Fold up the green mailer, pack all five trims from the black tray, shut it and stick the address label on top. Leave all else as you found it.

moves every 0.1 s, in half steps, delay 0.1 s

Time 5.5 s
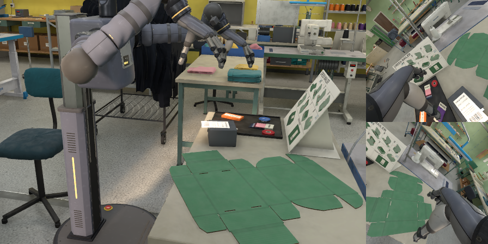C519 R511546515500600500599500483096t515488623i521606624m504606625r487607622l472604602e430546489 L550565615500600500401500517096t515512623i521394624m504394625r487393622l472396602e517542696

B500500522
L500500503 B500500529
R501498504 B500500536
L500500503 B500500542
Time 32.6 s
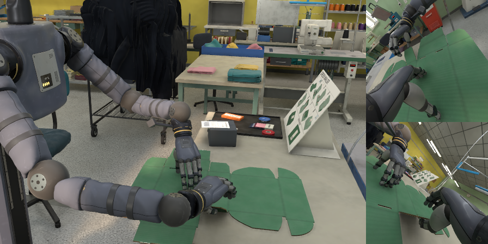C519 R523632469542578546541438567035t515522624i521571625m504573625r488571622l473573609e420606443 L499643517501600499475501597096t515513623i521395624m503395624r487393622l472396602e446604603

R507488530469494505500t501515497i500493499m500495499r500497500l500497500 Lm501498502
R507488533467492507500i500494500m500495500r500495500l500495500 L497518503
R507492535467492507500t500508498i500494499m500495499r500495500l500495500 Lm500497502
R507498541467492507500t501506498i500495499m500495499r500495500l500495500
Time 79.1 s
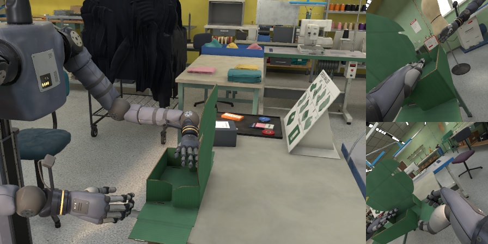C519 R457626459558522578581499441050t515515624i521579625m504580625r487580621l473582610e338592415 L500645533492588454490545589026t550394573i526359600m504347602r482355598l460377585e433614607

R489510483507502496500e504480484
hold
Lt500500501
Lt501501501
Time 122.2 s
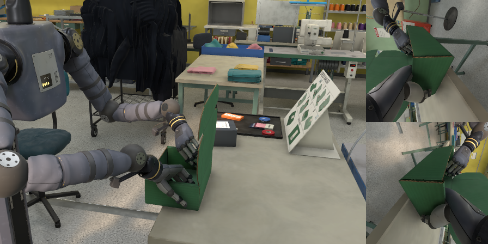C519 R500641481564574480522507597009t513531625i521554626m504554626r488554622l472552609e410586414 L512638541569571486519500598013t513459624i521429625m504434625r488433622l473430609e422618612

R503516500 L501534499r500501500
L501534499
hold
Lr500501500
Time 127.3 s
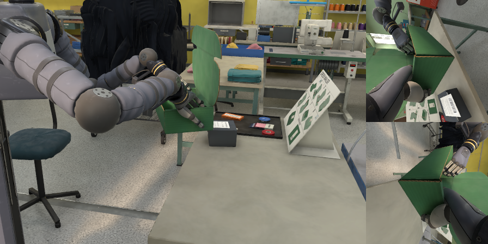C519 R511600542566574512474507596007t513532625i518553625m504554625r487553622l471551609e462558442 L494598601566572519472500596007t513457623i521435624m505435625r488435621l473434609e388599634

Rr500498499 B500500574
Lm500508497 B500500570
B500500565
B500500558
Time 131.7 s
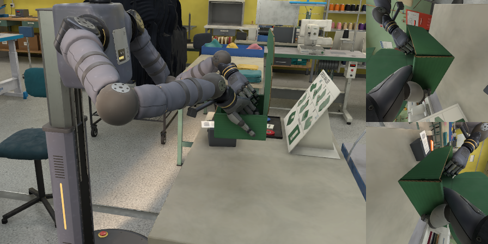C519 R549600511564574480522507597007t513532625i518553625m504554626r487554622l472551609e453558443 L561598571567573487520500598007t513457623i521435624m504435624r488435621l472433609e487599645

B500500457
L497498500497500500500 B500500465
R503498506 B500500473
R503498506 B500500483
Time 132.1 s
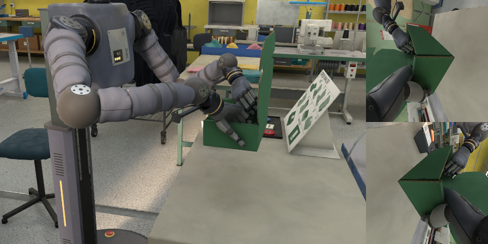C519 R540600494561574473534507594007t513532625i518553625m504554626r487554622l472551609e438558440 L560598553565572478532500595007t513457623i521435624m504435624r488435621l472433609e494599637

R503498506 L499498501 B500500493
hold
hold
hold
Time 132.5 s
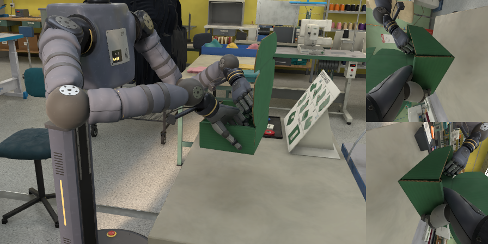C519 R538600492560574471536507593007t513532625i518553625m504554626r487554622l472551609e437558439 L559598550565572477534500594007t513457623i521435624m504435624r488435621l472433609e495599636

hold
R506524500 L503526494
R513554499 L510554493
R520574497 L514574492
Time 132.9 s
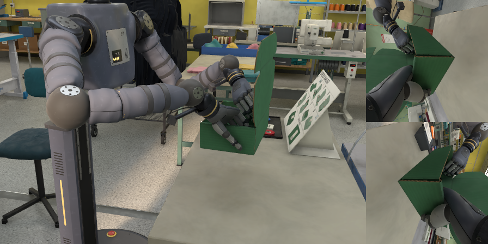C519 R539604492560574471536507593007t513532625i518553625m504554626r487554622l472551609e437561441 L560602550565573477534500594007t513457623i521435624m504435624r488435621l472433609e493600636

R521582496500500500500e514532520 L517582492
R521586496e515530521 L516586490
R521584496e517532523 L516584490
R520584497e518532524 L514584492
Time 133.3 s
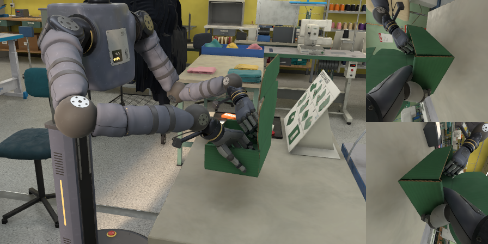C519 R543620491560574471535507593007t513532625i518553625m504554626r487554622l472551609e440566444 L564618549565573477534500594007t513457623i521435624m504435624r488435621l472433609e490602636

R517578497e520528526 L514578492
R513560499t503534485i502482492m500493497 L510558493
R507540501 L501538496
R501528501 L497528497
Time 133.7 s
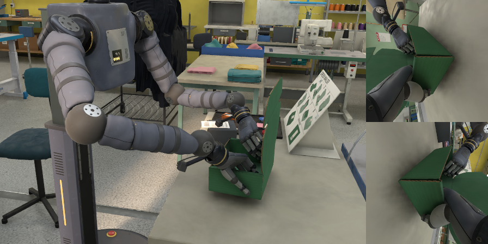C519 R547637490560574471535507593007t513532625i518553625m504554626r487554622l472551609e444572449 L568635547565573477534500594007t513457623i521435624m504435624r488435621l472433609e488604633

R500522503t502526490i501486494m500495497l502497499 L496524496t502479491i500505499m500506498r500503499
R501514501t500509497i500496498m500498499r500499500l500499500 L496514496t500493497i500502499m500502499r500501500
Rt500499500i499501500m500501500r500501500l500501500 L494508497500500500500t500501500i500499500m500499500r500499500l500499500
Rt499498500i498502500m500502500r500503500 Lt500502500i500497500m500498500r500498500l500497500
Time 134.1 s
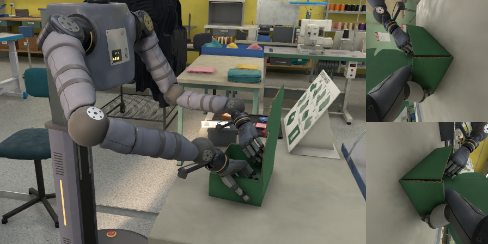C519 R547641490560575472536507593008t514531625i520553625m504554626r487554622l472551609e444573450 L568639547565573477533501594008t513458624i521435624m504435624r488434621l472433609e488604632

Rt499498500i499504500m500504500r500504500l500502500 L496506499t500502500i500496501m500496500r500496500l500496500
Rt500497500i499504500m500505500r500505500l500503500 Li500497500m500497500r500498500l500499500
Rt501495499i501510500m500510500r500511500l499514500 Li500501500m500501500r500501500l500502500
Rr501508499l500512500 L499506499499500499500t501500499i500504499m500504500r500504500
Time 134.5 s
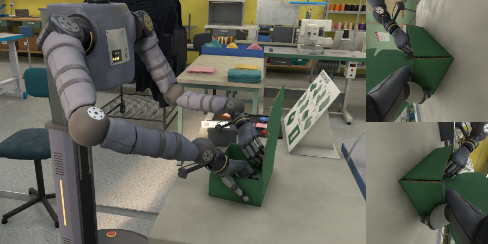C519 R547641490560575472536507593015t513528625i518557625m504557626r487557622l472553609e444573450 L567639547565573477533501594015t512462624i521432624m504431624r488431622l472430609e488604632

Rt502498499i502506500r501506500l500507500 Li500506500m500505500r500503500
Ri502502500l501505500 Li500507500
R499500499t501496500i501505500m500505500r500505500l500508500 L499500501t501504499i500502500m500499500r500497500l500497500
R497480500t501494500i501507500m500506500r500507500l500509500 L496480501t502517500i500494501m500493500r500493500l500493500
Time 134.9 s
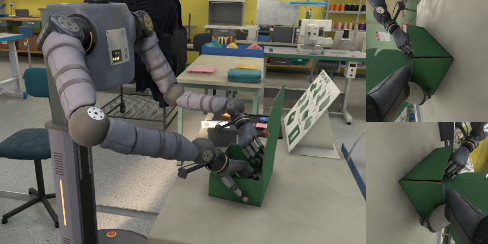C519 R547641490560575472536507593026t515524624i520565625m504565626r488566622l472564609e444574450 L567639547564573477533501594012t513463623i521436624m504435625r488434622l472433609e488604632

R493454501t501493500l500507500 L493454504t502519500i500491501
R482430504t500499500r500503500e480476474 L483430508t501512501i500492501m500495501e497498514
R472420505t499502500e476470470 L474422514e496498518
R470426507e475474474 L473426515t500499501e498496521
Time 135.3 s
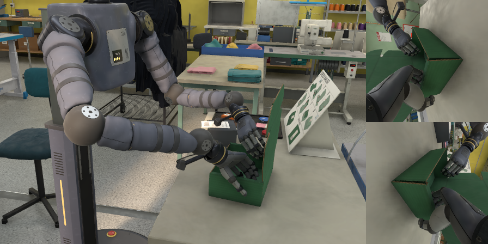C519 R545632490560575471536507593038t516518624i521572625m504571626r488572622l473574609e441571447 L565630548565572476533501594035t515479624i521429625m504429625r488428622l472426609e488604634

R474440505 L476438512e503494517
R486464503 L487466507e501496510
L497490503l500500501e501498501
hold
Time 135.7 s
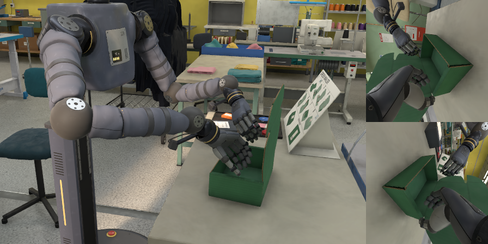C519 R540619492560574471536507593036t515521624i521572625m504571626r488572622l473574609e437566443 L560617551565572477533501594035t515479625i521428625m504428625r488428622l472426609e487603638

hold
hold
hold
R497498500
R496498501 L499498499
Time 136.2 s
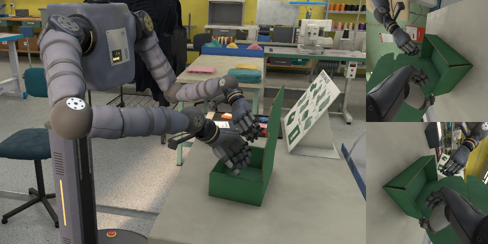C519 R540619492560574471536507593036t515521624i521572625m504571626r488572622l473574609e437566443 L561617551565572477533501594035t515479625i521428625m504428625r488428622l473426610e488603638

hold
R497500500 L497498500
hold
hold
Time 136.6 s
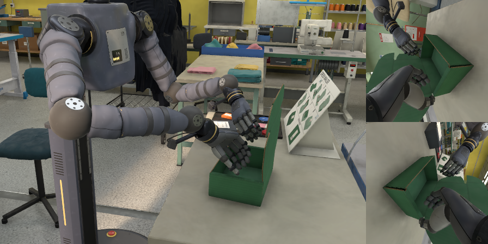C519 R539619492560574471536507593036t515521624i521572625m504571626r488572622l473574609e436566443 L560617551565572477533501594035t515479625i521428625m504428625r488428622l473426610e487603638

R494490486513506504500t500501500i500499500 L500500523496488501500t500503500i500497500m500496500r500497500l500497500
R488482473524514510500t500504500i500498500m500499499 L498498544490474504500t500511500i500489500m500488500r500488500l500490500
R483478469530516513500t500501500i500499500m500500499 L495498552489468506500t500515500i500485500m500485500r500487500l500487500
R482480470530516513500 L497498554489468506500r500488500
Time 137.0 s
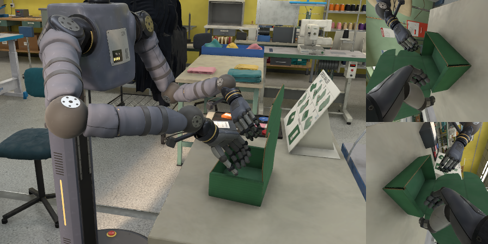C519 R538617489556579475541500591034t515522624i521571625m504571625r488572622l473574609e434564441 L560617555566573480524505597042t515482625i521424625m504424626r488424622l472422610e483604640

R485482467528516512500m500501500 L498498555489466506500i500494500e446516508
R488482467530516513500 L501498555489466506500l500497499e445518501
R485480467530516513500 L499498554487466507500
R483482469528516512500 L498498555489466506500
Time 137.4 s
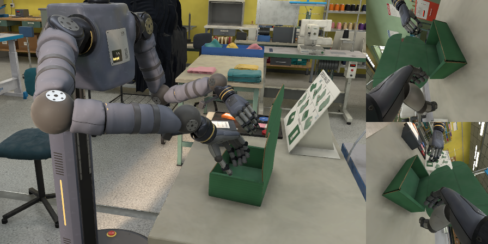C519 R534613483546588488552484584034t515522624i521571625m504571625r488572622l473574609e428561438 L560616568566574490498515599066t515494625i521413625m504413626r488412622l472412609e472608643

R482484470528518512500 L498498555489466506500
R481486469528516514500 L499498557489466506500
R481486469530516513500 L499498557489466506500
R479486470530516513500 L499498554489466506500e455512471
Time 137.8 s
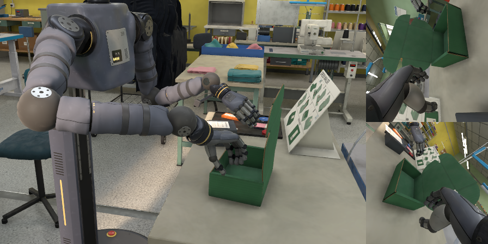C519 R529609476536593503564473572034t515522624i521571625m504572625r488572622l473574609e422559436 L560616581564577500472523593066t515494625i521412625m504413625r488412622l472410609e461610642

R476488470528516512500 L499498554489466506500
R478488469528516512500 L498498555489466506500e469506486
R476490470528516514500 L499498557490466507500e476502498
R476492473528516514500 L499498557490466507500e482498504
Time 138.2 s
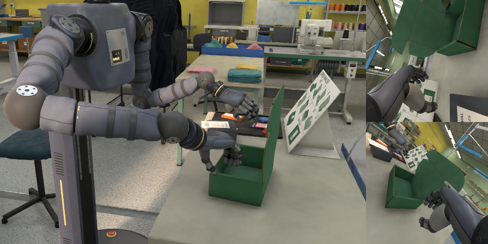C519 R524607470529593520575464556034t515522624i521571625m504572625r488572622l473574609e416558435 L559615593559580508448530580066t515494625i521412625m504413625r488412622l472410609e452612638

R476492473528516512500 L499498557489466506500e486496514
R473492470528516512500 L499498557489466506500e489496517
R473490470530516513500 L501496555489466506500e491498508
R475490471530516513500 L501498555489466506500e494498506
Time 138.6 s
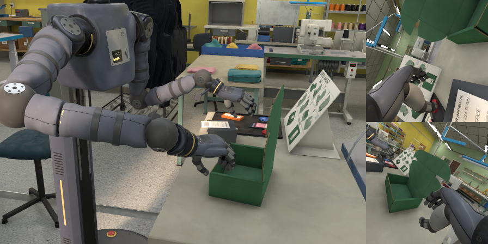C519 R518605464524590537585462538034t515522624i521571625m504572625r488572622l473574609e410556434 L559615606552584515428533561066t515494625i521412625m504413625r488412622l472410609e449611640

R473494473530516513500 L501498555489466506500e494502494
R473492473528516512500 L501496558489466506500e499500496
R473494473528516512500 L499496557487466507500e501498501
R476494473527516513500 L499498557487466507500e504500496
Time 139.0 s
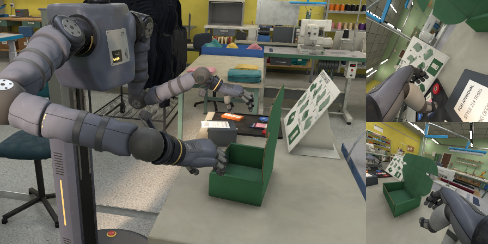C519 R512602459522582554592464518034t515522624i521571625m504572625r488572622l473574609e404555434 L559615619543588520414534537066t515494625i521412625m504413625r488412622l472410609e448611640

R485496484517510509500 L501498558489466506500e510500504
R496498496 L502498557490466507500e513500504
L501498558490466507500e514502492
L501498558489466506500
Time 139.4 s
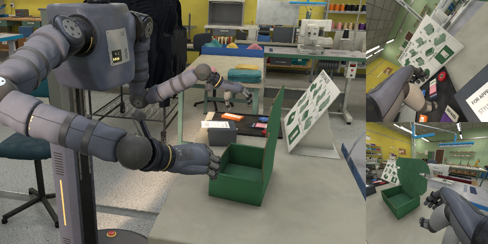C519 R508601455522575562594468506034t515522624i521571625m504572625r488572622l473574609e401553434 L559614632533592521406532510066t515494625i521412625m504413625r488412622l472410609e450611641

L501498558489466506500
L499498557489468506500e524502496
L501496558489468506500e527498505
L502496559490466507500e531498497
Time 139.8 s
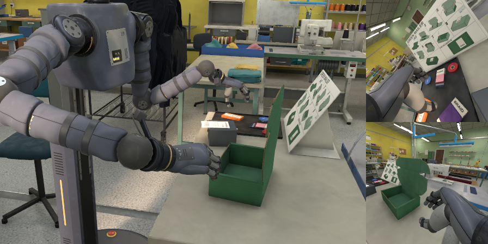C519 R509601455522575562594468506034t515522624i521571625m504572625r488572622l473574609e401553434 L558614646523595519406527479066t515494625i521412625m504413625r488412622l472410609e455612639

L501500558487466507500
L499502557487466507500
L501506555490466507500
L502510554490466507500
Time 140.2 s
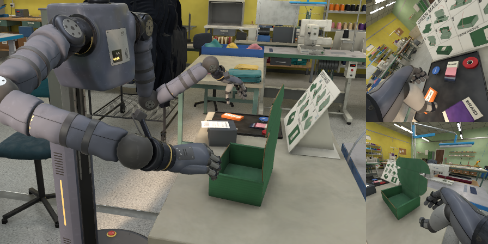C519 R509601456522575562594468506034t515522624i521571625m504572625r488572622l473574609e401553434 L558614659513598514414518453066t515494625i521412625m504413625r488412622l472410609e463611636

L502516554489466506500
L504522552489466506500
L504526552489466506500
L504528550489466506500
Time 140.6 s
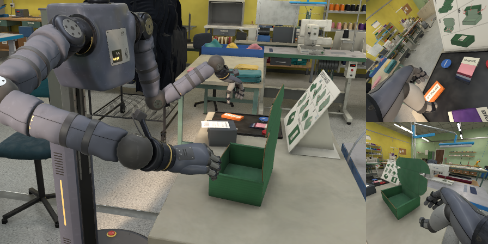C519 R509601456522575562594468506034t515522624i521571625m504572625r488572622l473574609e401553434 L559618669506599509426510434066t515494625i521412625m504413625r488412622l472410609e468611635

L504528550489468506500
L504526544491472506500
L501516527496482504500
hold
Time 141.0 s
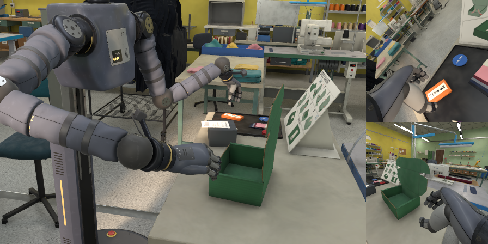C519 R509601456522575562594468506034t515522624i521571625m504572625r488572622l473574609e401553434 L560624679501600501444501417066t515494625i521412625m504413625r488412622l472410609e476609635

hold
L499498499500500500500
L500504500
L503528503
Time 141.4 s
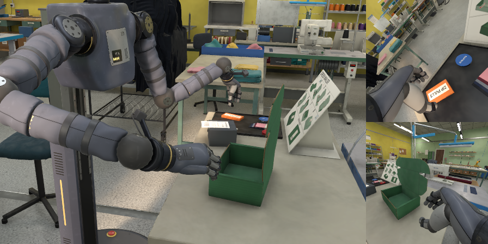C519 R509601456522575562594468506034t515522624i521571625m504572625r488572622l473574609e401553434 L559624680500600500447500415066t515494625i521412625m504413625r488412622l472410609e477608635

L503552506
L503560506
L501558504t500497500i500503500m500503500r500503500l500503501
L500548503t501494500m500502500
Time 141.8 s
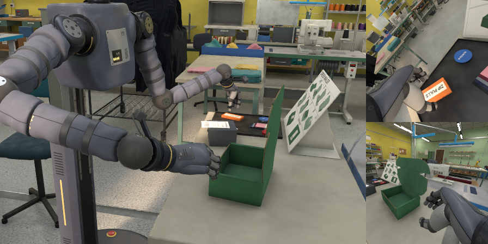C519 R509601456522575562594468506034t515522624i521571625m504572625r488572622l473574609e401553434 L560635681500600500446500416066t515494625i521412625m504413625r488412622l472410609e474610633

L500536500t500497500m500502500
L500520500t501493500i500504500m500502500l500501500
Lt500501500i500501500m500501500
hold
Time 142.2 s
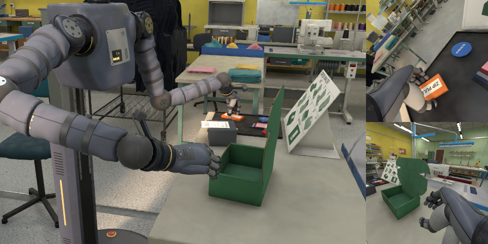C519 R509601456522575562594468506034t515522624i521571625m504572625r488572622l473574609e401553434 L560642682500600500446500416059t515489625i521416625m504415626r488415622l472413610e473610633

L499500499t500498500i500504500m500504500r500504500l500503500
Lt500489500i500512500m500512500r500512500l500511500
L500500500i500512500m500512500r500512500l500511500
Lt500499500i500501500m500500499r500506500l500506500
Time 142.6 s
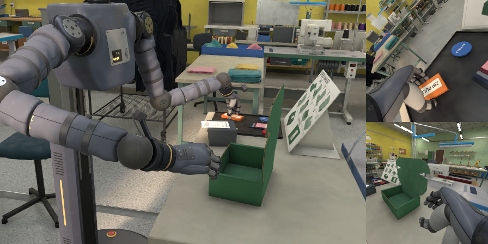C519 R509601456522575562594468506034t515522624i521571625m504572625r488572622l473574609e401553434 L560642682500600500446500416051t515486625i521421625m504420626r488419622l473417610e473610633

Lt500490498i500501499m500498499r500501500
Lt501480497i500505499m500500499r500501500
Lt501477496i500510499m500504499r500502499
L500492500i500511499m500505499
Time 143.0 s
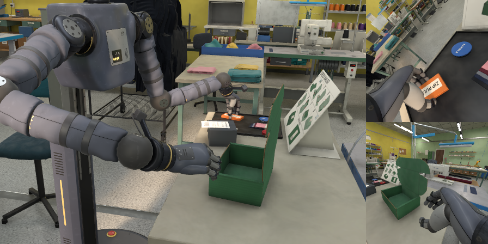C519 R509601456522575562594468506034t515522624i521571625m504572625r488572622l473574609e401553434 L560642682500600500446500416048t516485624i521422625m504421625r488423622l473423610e473610633

L500482500t500479496i500515498m500508499l500503500
L500462500
L500450500
L500466500i499513498
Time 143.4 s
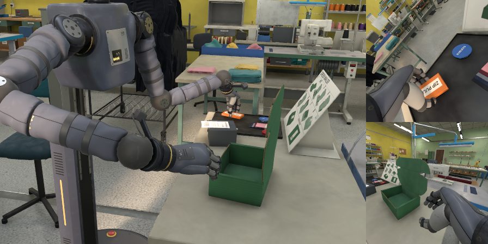C519 R509601456522575562594468506034t515522624i521571625m504572625r488572622l473574609e401553434 L560638682500600500446500416047t516484625i521422626m504422625r488423621l473425610e474610633

L500488500
hold
Lt499478495
hold
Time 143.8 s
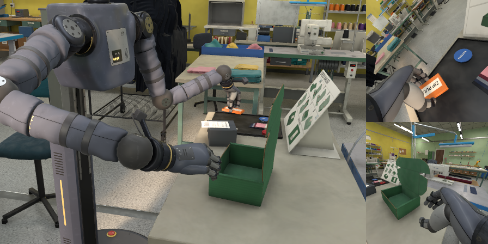C519 R509601456522575562594468506034t515522624i521571625m504572625r488572622l473574609e401553434 L560633681500600500446500416047t516484625i521422626m504422625r487423621l473426610e475609633

hold
L499470487500506500500e497500508
L497440472500514500500
L498424458500520500500
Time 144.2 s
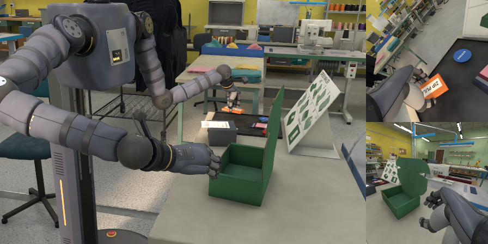C519 R509601456522575562594468506034t515522624i521571625m504572625r488572622l473574609e401553434 L560631680500600500445500417047t515484624i521422626m504422625r487423621l473426610e475609634

L496420445500524500500
L494436425500524500500
L492458409499524501500
L492478401499524501500e490508479
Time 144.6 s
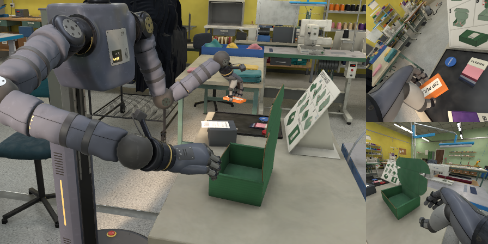C519 R509601456522575562594468506034t515522624i521571625m504572625r488572622l473574609e401553434 L559615668500600501432501427047t515484624i521422626m504422625r487423621l473426610e476609634

L493492395500524500500e479506498
L491500394499524501500e477506503
L491500397497522500500e484502510
R500500500 L491500394497522500500e489502500
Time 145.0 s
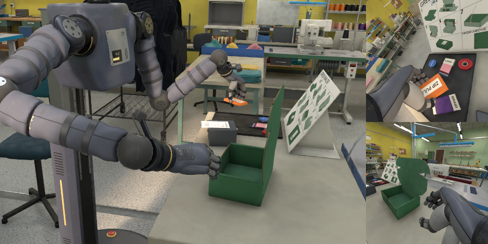C519 R509601456522575562594468506034t515522624i521571625m504572625r488572622l473574609e401553434 L557612645500600501420501441047t515484624i521422626m504422625r487423621l473426610e472610632

L491500394499522501500e496504484
L491500394499522501500e504500496
L493500395499524501500e507500496
L491500397499524499500e510500482
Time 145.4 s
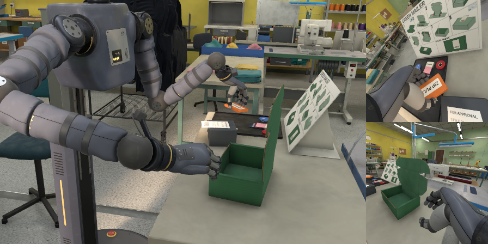C519 R509601455522575562594468506034t515522624i521571625m504572625r488572622l473574609e401553434 L554612619500600501410500457047t515484624i521422626m504422625r487423621l473426610e472611631

L493498395499522499500e518498490
L491500397499522501500e524496488
L491500397499522501500e527492485
L491500394499522501500e531490483
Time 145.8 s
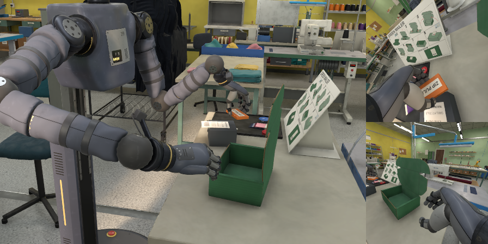C519 R509601455522575562594468506034t515522624i521571625m504572625r488572622l473574609e401553434 L553612599500600501404500471047t515484624i521422626m504422625r487423621l473426610e475610628

L491498397500522500500e530492473
L491498397499524499500e536490473
L491498394497524500500e545484481
L493500395499522501500e550478479
